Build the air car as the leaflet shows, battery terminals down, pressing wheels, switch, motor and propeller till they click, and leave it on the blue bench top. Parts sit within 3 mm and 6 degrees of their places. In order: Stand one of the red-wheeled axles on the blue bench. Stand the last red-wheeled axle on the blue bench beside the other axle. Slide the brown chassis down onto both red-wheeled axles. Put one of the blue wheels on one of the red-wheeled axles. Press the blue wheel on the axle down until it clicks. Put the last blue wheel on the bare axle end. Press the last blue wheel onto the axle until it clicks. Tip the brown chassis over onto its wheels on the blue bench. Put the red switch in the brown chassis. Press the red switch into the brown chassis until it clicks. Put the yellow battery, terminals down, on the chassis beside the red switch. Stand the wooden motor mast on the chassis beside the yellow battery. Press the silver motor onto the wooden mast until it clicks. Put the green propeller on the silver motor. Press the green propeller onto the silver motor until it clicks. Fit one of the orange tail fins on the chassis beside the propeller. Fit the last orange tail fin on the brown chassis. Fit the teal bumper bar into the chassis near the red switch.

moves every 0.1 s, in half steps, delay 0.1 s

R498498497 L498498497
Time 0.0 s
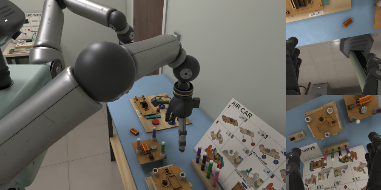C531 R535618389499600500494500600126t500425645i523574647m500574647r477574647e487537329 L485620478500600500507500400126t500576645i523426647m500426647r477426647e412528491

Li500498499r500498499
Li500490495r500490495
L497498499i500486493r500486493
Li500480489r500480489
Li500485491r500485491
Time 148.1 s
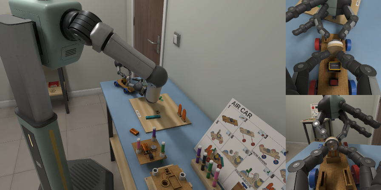C531 R488664568442501581581499558019t500481645i523602629m500517646r477600631e519601458 L478662581543565437418500443012t500515645i523397629m500486647r477397629e376594609

R552500462483494452500
R552502469477490442500
R551504472477486437500
R551504472474484437500
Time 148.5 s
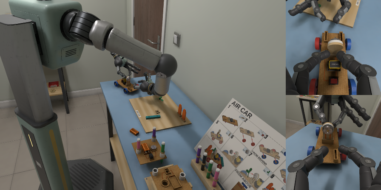C531 R499665560443528577576482562019t500481645i523602629m500517646r477600631e528583453 L477662581543565437418500443012t500515645i523397629m500486647r477397629e376594609

R550504470473480439500e519422505
R551504472471476440500
R550506475471474443500
R550506475469470444500
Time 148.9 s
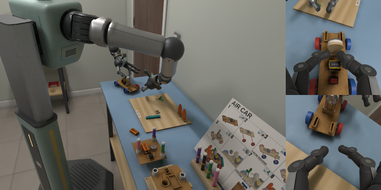C531 R511667553455565561554465577019t500481645i523602629m500517646r477600631e532567452 L477662582543565437418500443012t500515645i523397629m500486647r477397629e376594609

R550504475466468448500
R550504475463466450500
R549506477462464452500
R547506478462464457500e498482588
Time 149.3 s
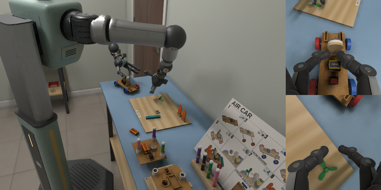C531 R523669546475591534521471594019t500481645i523602629m500517646r477601631e534558462 L477662581543565437418500443012t500515645i523397629m500486647r477397629e376594609

R542508481464468465500e493496582
R532506484470472471500e492504573
R519504489478480480500
R508502493487490489500
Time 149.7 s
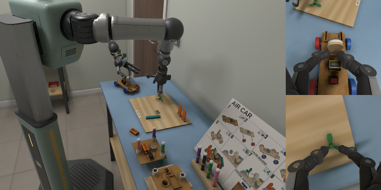C531 R533671541496600506492494599019t500481645i523602629m500517646r477601631e533555477 L477662582543565437418500443012t500515645i523397629m500486647r477397629e376593609

R502500499494496494500
R499500498
hold
hold
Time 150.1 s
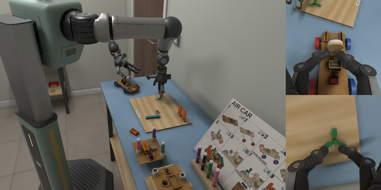C531 R535671540501600499486501599019t500481645i523602629m500517646r477601631e532555481 L477662582543565437418500443012t500515645i523397629m500486647r477397629e376594609

R492504502 L496498497500498500500t500497500m500503500
R489512504503502501500e499518507 L496498497500494500500t500496499m500505498
R489522504e499530503 L496500497502494499500t500485493i500503503m500522489r500503503e488502502
R491528500e497530506 L496498497501494497500t500498500i500500499m500502500r500500499
